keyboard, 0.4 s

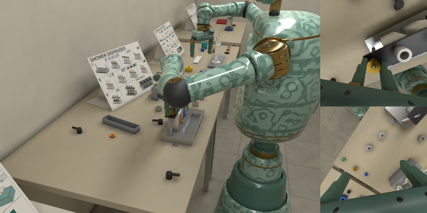R 217 455 1537, -2 100 0, -83 -1 -55, 110. L 46 584 1114, 0 100 0, 84 0 55, 27. Base. Camera 730, 0 45 89, 100 0 0

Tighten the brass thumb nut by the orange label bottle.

L> e29 x27
